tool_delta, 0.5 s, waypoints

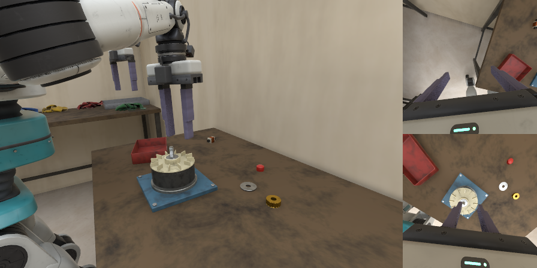R -62 142 492, 1 100 0, 84 -1 -55, 48. L -352 53 968, 0 100 0, 78 0 -63, 128. Base. Camera 292, -1 29 96, 100 5 0

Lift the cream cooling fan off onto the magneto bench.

R490477556502500498500 L500500499500500500500 B500500500
